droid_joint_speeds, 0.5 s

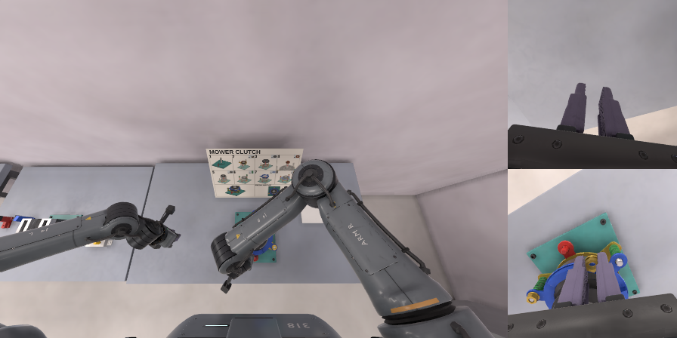R joints 71 -12 -122 109 -69 -26 -133, 160 49 131, -1 0 -100, 27 96 -1, 16. L joints 75 73 -120 130 -56 -31 -72, 239 326 158, 0 0 -100, -50 -87 0, 20. Torso joints 642. Base. Head 0 67. Camera 218 0 901, 39 0 -92, 0 -100 0

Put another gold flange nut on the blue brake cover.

[0.04, -0.09, -0.01, -0.26, 0.11, 0.14, -0.59, 1.00, 0.00, 0.00, 0.00, 0.00, -0.01, 0.00, 0.00, 0.78, -0.002, 0.000, 0.000, 0.000, 0.00, 0.00]
